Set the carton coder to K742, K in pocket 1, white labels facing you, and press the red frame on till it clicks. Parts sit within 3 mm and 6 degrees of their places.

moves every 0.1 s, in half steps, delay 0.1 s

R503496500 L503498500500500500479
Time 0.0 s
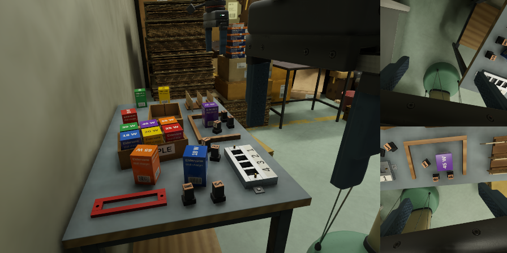C525 R522520455500600500470500595110e589399541 L523527296500600500470500595110e615522225

R494496508 L498504509e486490504
R477496520 L490514523500500500460e479480504
R451496540 L476530547500500500470e465460503
R426498562 L462548572502502501470e447438506
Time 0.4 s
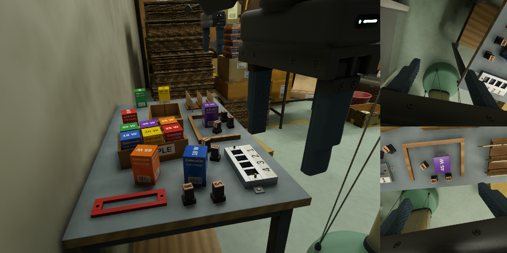C525 R519520458500600500470500595110e589400542 L521530300500600500470500595068e614520225

R418498568 L453558583e432426515
R422496566 L451564589e428458540
R439494551 L452564590500502500500e431504568
R457494535 L453568593e434530583
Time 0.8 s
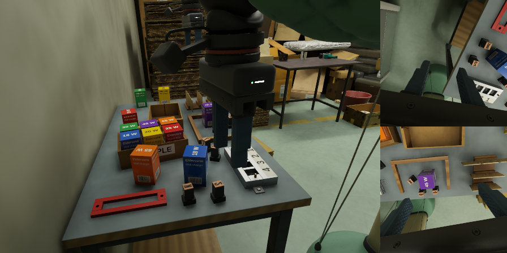C525 R501521472501600499470501595110e588405544 L511544318500600500471501596046e601507228

R471494523 L453570593502502501500
R483496515 L454572588
R493494509 L457572581500502503500
L465566564
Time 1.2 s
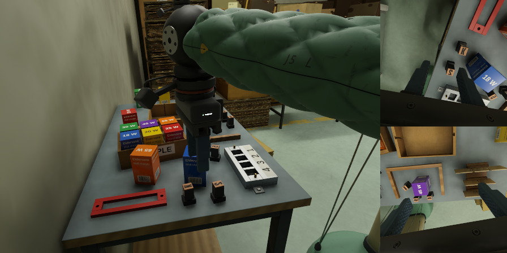C525 R494521477501600500470500595110e587407544 L500559338501600500472500596046e589514245

L478558544
L490546523
L497532510e491510524
L502524501
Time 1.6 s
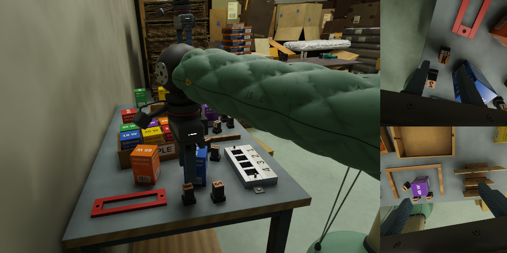C525 R494521478500600500470500595110e587407544 L495572346500600500472500596046e585520256

L501514498
hold
hold
R503496500
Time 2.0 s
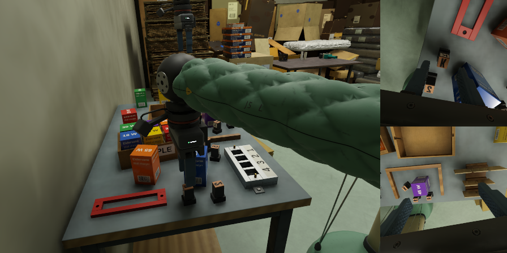C525 R494520477500600500470500595110e587407544 L495575346500600500472500596046e585521257

hold
L504496498
hold
R507492498
R507492498
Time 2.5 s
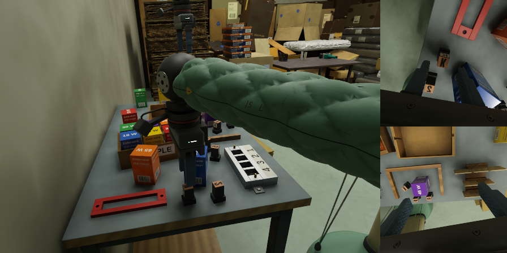C525 R494521477500600500470500595110e587407544 L495574346500600500472500596046e585521256

hold
hold
L501514498500502500500
L502530497500504500500
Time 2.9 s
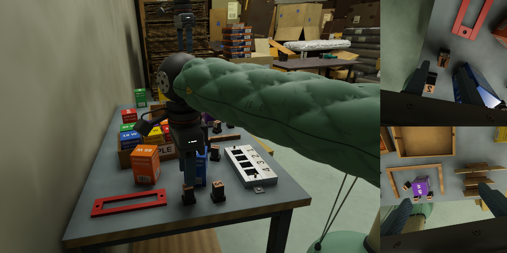C525 R495520477500600500470500595110e587407544 L495574346500600500472500596046e585521256

L504538498
R504494498 L502536497
L503528500
L503518500
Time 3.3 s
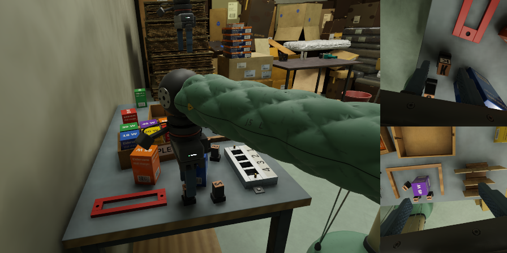C525 R495520477500600500470500595110e587407544 L495582346500600500474500597046e586524258

L503508500
hold
hold
hold
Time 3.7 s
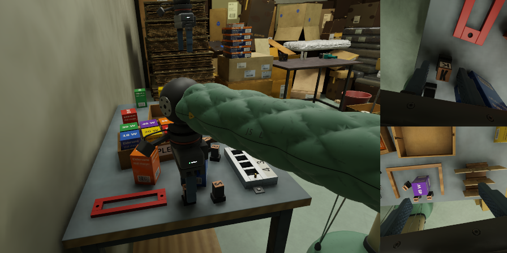C525 R495520477500600500470500595110e587407544 L495585346500600500474500597046e587525258

hold
hold
L504494498
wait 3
L504496498500500500460
L504496498500500500460
L501496498500500500460
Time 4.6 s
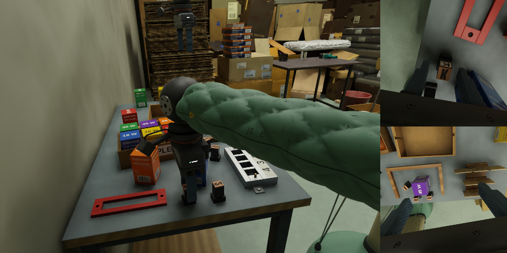C525 R495520477500600500470500595110e587407544 L495585346500600500474500597046e587525258

L501498498500500500466
hold
hold
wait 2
L503474500
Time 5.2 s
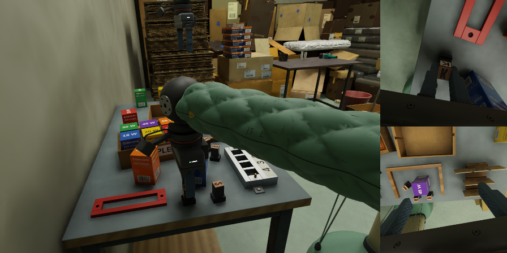C525 R495520477500600500470500595110e587407544 L495585346500600500474500597019e587525258

L503446500502504501500
L506418502502522501500e478460495
L509404507500542500500e472446493
L514406514500564500500e470444499
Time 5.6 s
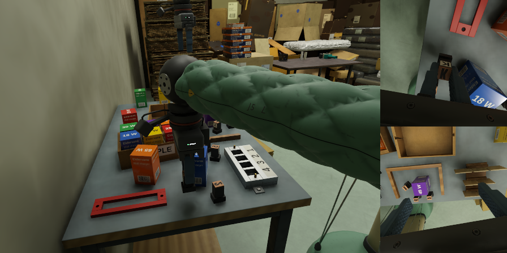C525 R495520477500600500470500595110e587407544 L496573346499600500485500599019e585521256

L521422522501578498500e473450502
L526440528501584498500e473452505
L531450532498586499500e475460509
L533460536500586500500e477468513
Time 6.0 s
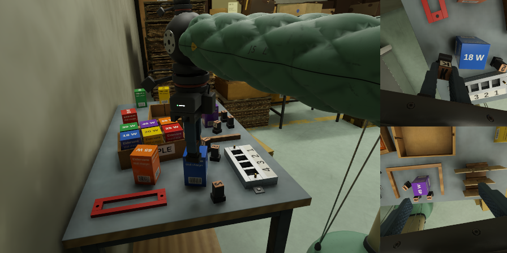C525 R495520477500600500470500595110e587407544 L500558352500600500542500591019e581509253

L534472537500584500500
L536478538500586500500
L538482540500588500500
L538490540501584498500
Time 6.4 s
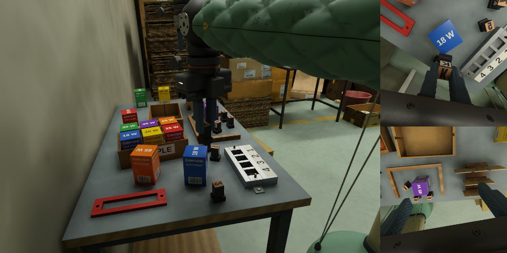C525 R495520477500600500470500595110e587407544 L507552360500600500588500548019e577503254

L538494540501586498500
L538496540500584500500e480478522
L536496541500584500500
L538498542500586500500
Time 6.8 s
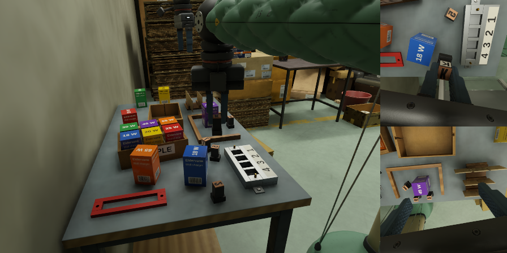C525 R495520477500600500470500595110e587407544 L515551369500600500599500485019e574498257

L539502541500584500500
L541504545500586500500
L543510546501586498500
L544520547501586498500
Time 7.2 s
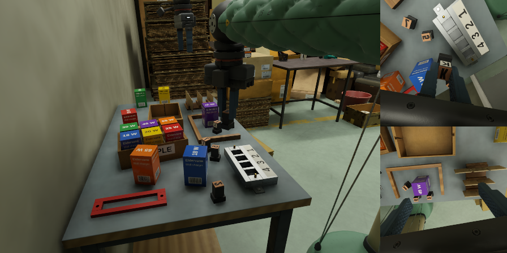C525 R495520477500600500470500595110e587407544 L523553379500600499571499429019e571495261

L544534547502584501500e483504538
L536552538502566501500e487512536
L526566525500546500500
L516564512500524500500
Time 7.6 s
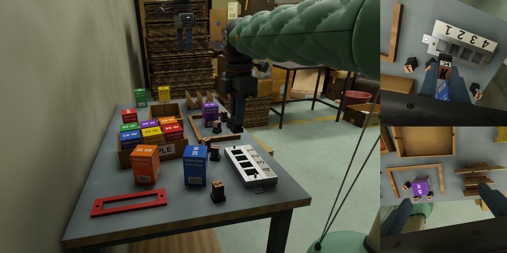C525 R495520477500600500470500595110e587407544 L531562388500600500523499403019e568496267

L508554503
L501538498
L501522498
L503508500
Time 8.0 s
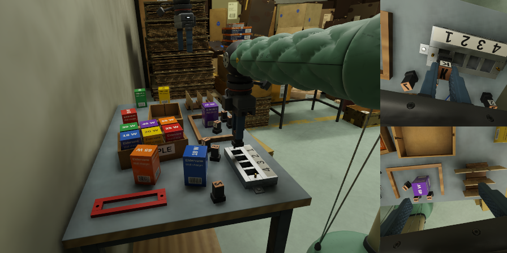C525 R495520477500600500470500595110e587407544 L531573389500600500517500401019e569501270

hold
hold
L504498498
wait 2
L501498498
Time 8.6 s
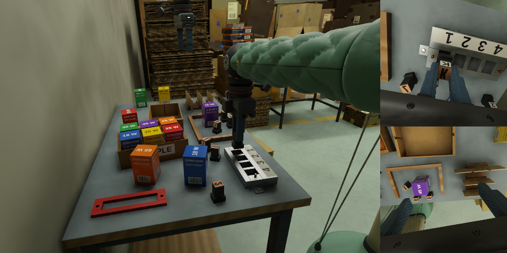C525 R495520477500600500470500595110e587407544 L532574389500600500517500401019e569502270

L501504498
L503508500
L504508498
L502508497
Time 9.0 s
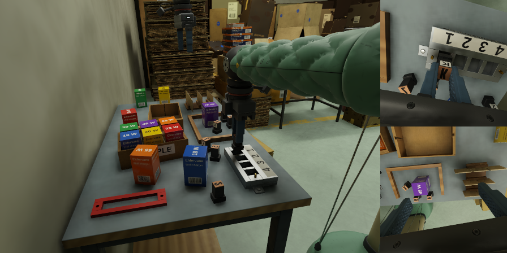C525 R495520477500600500470500595110e587407544 L532576389500600500517500401019e569503270

L502508497
L501508498
L501508498
L503508500
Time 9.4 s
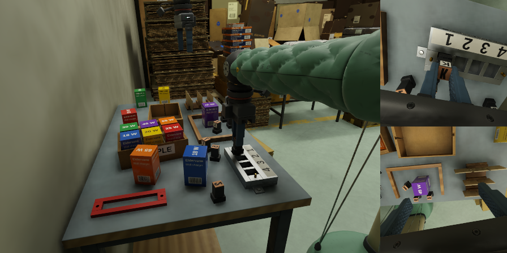C525 R495520477500600500470500595110e587407544 L532579389500600500517500401019e570504270

L503508500
L502510497
L502508497
L504508498
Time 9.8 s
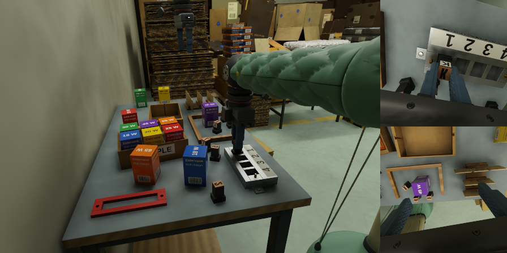C525 R495520477500600500470500595110e587407544 L531581389500600500517500401019e570506270

L504508498
hold
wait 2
L502498497500500500517
hold
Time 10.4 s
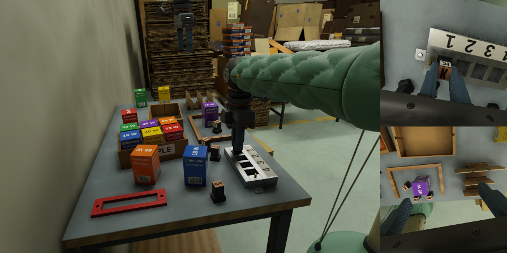C525 R495520477500600500470500595110e587407544 L532582389500600500517500401019e571506270

hold
L503498500
hold
hold
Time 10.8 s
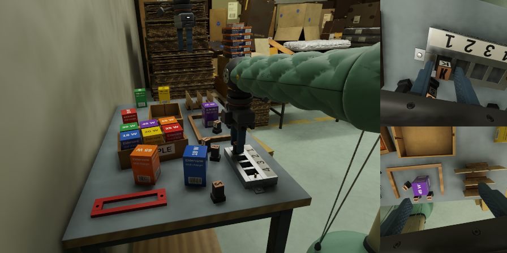C525 R495520477500600500470500595110e587407544 L532582389500600500517500401036e571507270

hold
hold
L502476497
L500450500500504500500
L489426507500520500500
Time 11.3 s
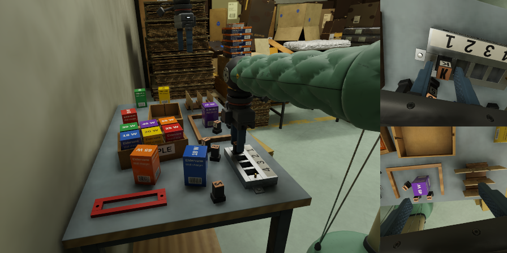C525 R495520477500600500470500595110e587407544 L532581389500600500517500401036e570506270

L475414516500540500504
L460432525500560500500
L447462532500574500507
L443486534500580500500
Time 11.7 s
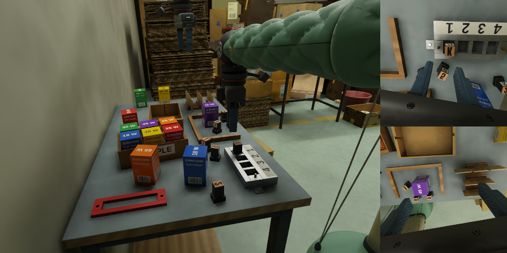C525 R495520477500600500470500595110e587407544 L526566392500600500489500401040e566495273

L443502534500580500503e474476559
L451518527502572501500
L460530522502562501500
L477536513502546501500
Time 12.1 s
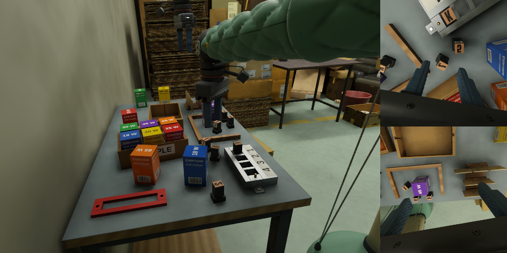C525 R495520477500600500470500595110e587407544 L513566400500600500436500423046e560490284

L489536507502530501500
L499530502
L502520501499502502500
L501510498499500502500
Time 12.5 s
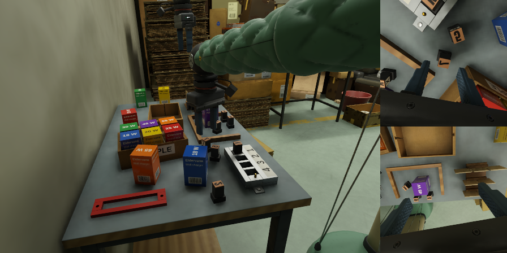C525 R495520477500600500470500595110e587407544 L510574402500600500420501441046e560493288

hold
hold
hold
L503512500
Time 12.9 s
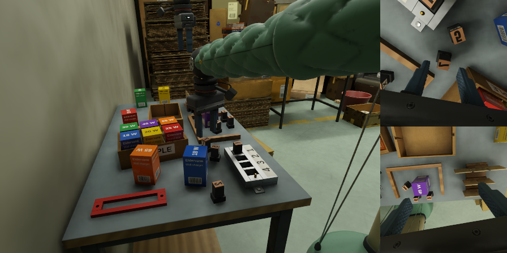C525 R495520477500600500470500595110e587407544 L510576402500600500420500441046e560494289

L503528500
L503538500
L501536498
L501528498
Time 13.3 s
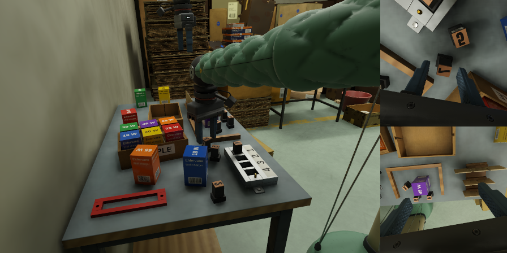C525 R495520477500600500470500595110e587407544 L510583402500600500420500441046e561497290

L503516500
L504506501
L503500500
hold
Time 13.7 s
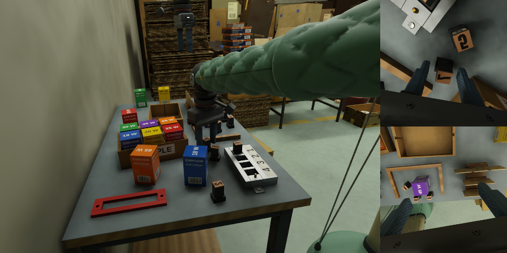C525 R495520477500600500470500595110e587407544 L509587402500600500420500441046e561500290

hold
L503496500500500500460
L503496500500500500460
L504496498500500500460
L502496497500500500460
L501496498502500501479
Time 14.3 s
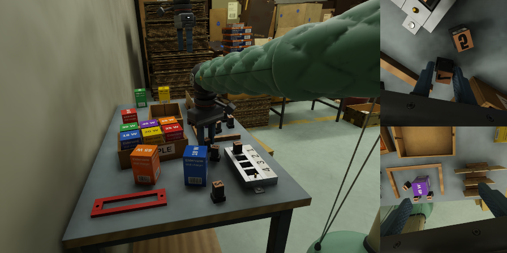C525 R495520477500600500470500595110e587407544 L510587402500600500420500441021e561500290

hold
L503496500500500500500
hold
hold
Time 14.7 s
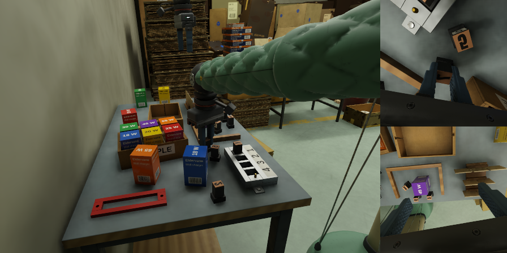C525 R495520477500600500470500595110e587407544 L509587402500600500420500441021e561500290

hold
hold
L504474498
L504450498500494500500e492476504
L505432497500470500500
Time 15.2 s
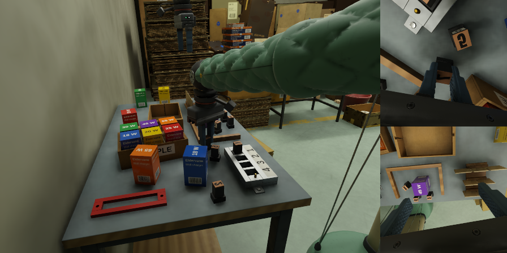C525 R495520477500600500470500595110e587407544 L510583402500600500420500440021e561499290

L506426492500444500500
L510432490500426500500
L514442488500418500500
L518450486500414500500e503500490
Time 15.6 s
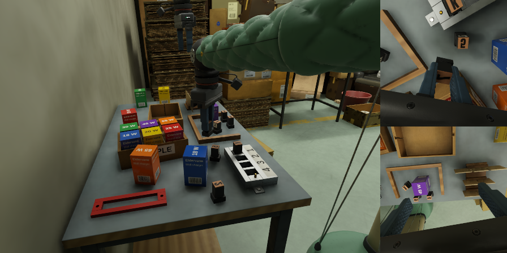C525 R495520477500600500470500595110e587407544 L511569401500600500453500412021e561493286

L522456482500414500500e504502488
L524464479500414500500e507508485
L529470477500414500500e509514482
L531478473500416500500e512520481
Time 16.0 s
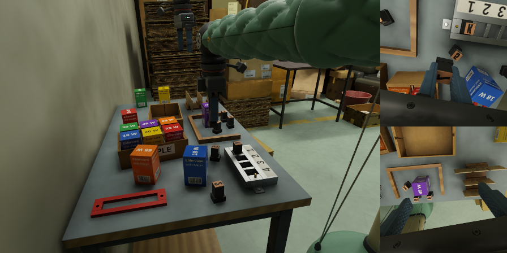C525 R495520477500600500470500595110e587407544 L515561397500600500515500401021e562493280

L532484472498416499500e514522478
L535492472500412500500
L536496470500414500500
L538502468500414500500
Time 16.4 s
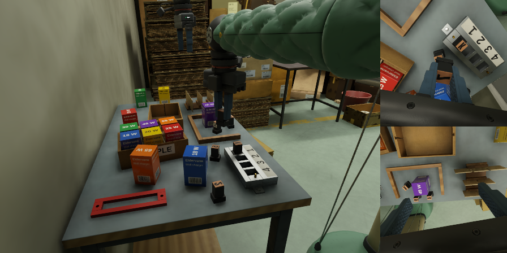C525 R495520477500600500470500595110e587407544 L522559391499600500571500430021e566497273

L536506467500414500500
L539518467500414500500
L538526468500418500500e530548478
L533546475501434498500e528548487
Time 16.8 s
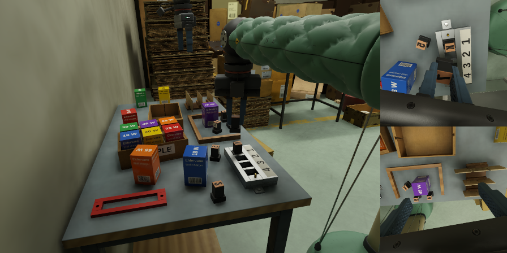C525 R495520477500600500470500595110e587407544 L530562384500600500599500487021e572506266

L523562480500452497500
L514562488500474500500
L507552495
L501536498
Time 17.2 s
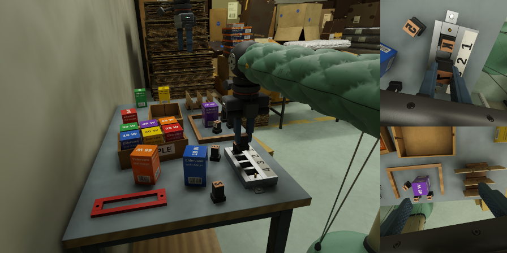C525 R495520477500600500470500595110e587407544 L534574381500600500599500517021e579516263

L503522500
L503508500
hold
hold
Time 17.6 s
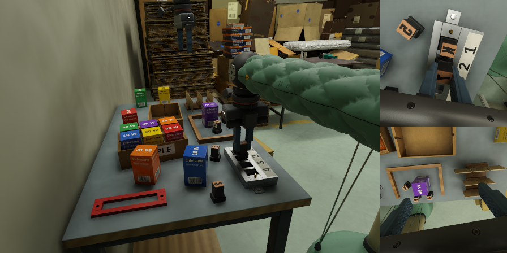C525 R495520477500600500470500595110e587407544 L533579381500600500599500517021e580519263

hold
L501500498
L501504498
L503506500
L503508500
L503508500
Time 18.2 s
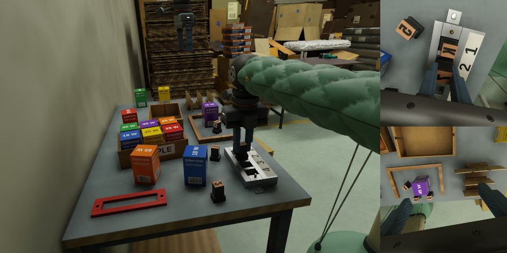C525 R495520477500600500470500595110e587407544 L533580381500600500599500517021e580519263

L501508498
L502508497
L504508498
L504508498
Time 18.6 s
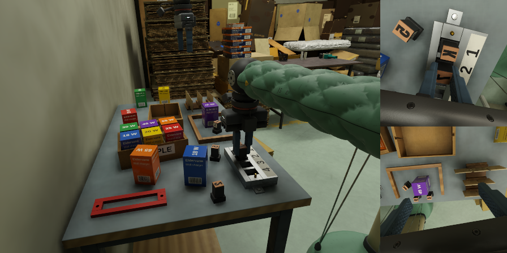C525 R495520477500600500470500595110e587407544 L533582381500600500599500517021e581520264

L502506497
hold
hold
L501498498498500499515
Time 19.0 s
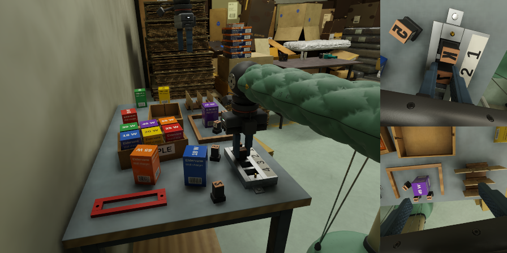C525 R495520477500600500470500595110e587407544 L533584381500600501599500517021e581521264

hold
hold
hold
L503496500
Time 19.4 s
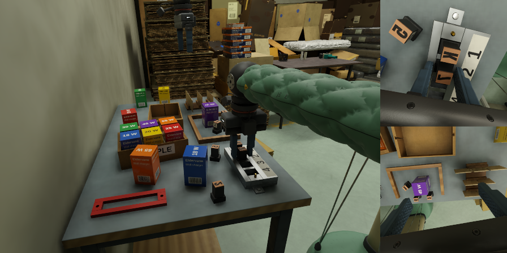C525 R495520477500600500470500595110e587407544 L533584381501600500599499517036e581521264

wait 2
L504472498
L503444502500498500500
L502420530500486500500
L502412565500470500504e460482560
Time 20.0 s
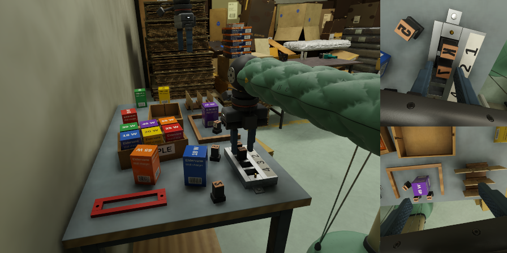C525 R495520477500600500470500595110e587407544 L533579381501600500599500517036e580519264

L502430601499450502500e456498595
L502456626499432502507e461522624
L502480639500420500500e471538640
L502490626500420500500e481534630
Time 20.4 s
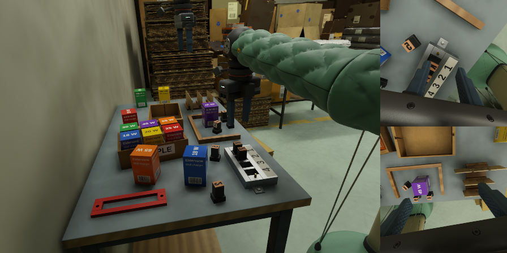C525 R495520477500600500470500595110e587407544 L533565401500600500586500550043e572519282

L503494576502450501500e484502579
L503496525502482501500e479468524
Le475448496
L502498494502500501500e475446496
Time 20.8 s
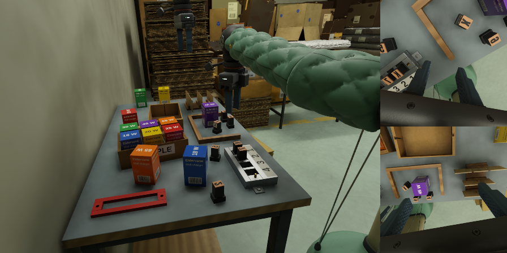C525 R495520477500600500470500595110e586406544 L533564419501600500561500579043e568519298

L504496498e476444501
Le476444504
L502496514500492500503e480456520
L501498560500460500500e484488566
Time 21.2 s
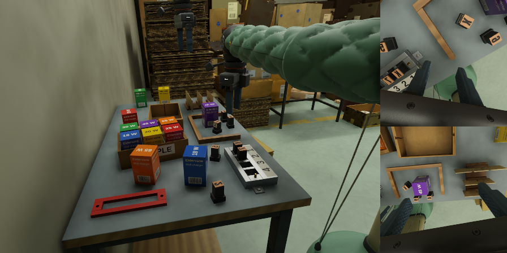C525 R495520477500600500470500595110e587407544 L533564419500600500561500579043e563507296

L503498609500428500500e491520615
L505502633500418500500e500536642
L504506638500418500500e509536647
L502516624502430501500e515532636
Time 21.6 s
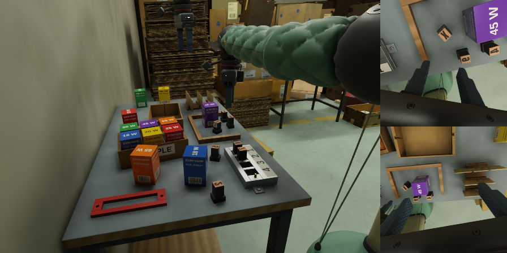C525 R495520477500600500470500595110e587407544 L533564439501600500523500597046e560508315

L503526606500444503500
L504536567500464503500
L501538534502480501500
L500534510
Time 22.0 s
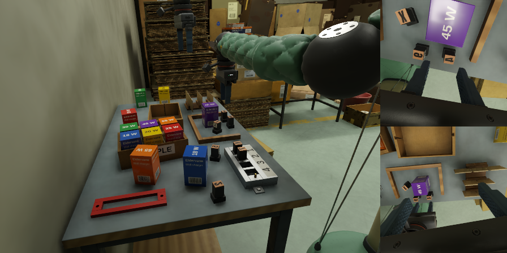C525 R495520477500600500470500595110e586406544 L534570461500600499481501598046e564514338

L502522501502498501500
hold
hold
L503496500
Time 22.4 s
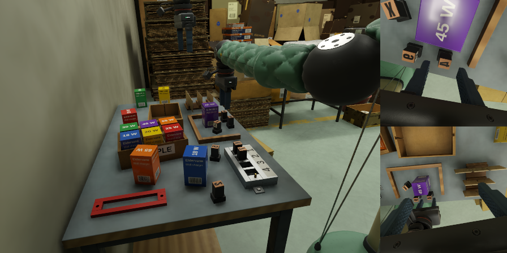C525 R495520477500600500470500595110e586406544 L533576463500600500477500597046e566517340

hold
L501500498
R504496498 L501514498500502500500
L501530498500504500500
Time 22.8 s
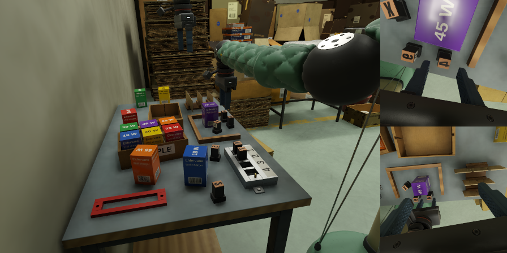C525 R495520477500600500470500595110e586406544 L533576463500600500477500597046e566517340

L503536500
L503534500e508510519
L503528500
L501516498
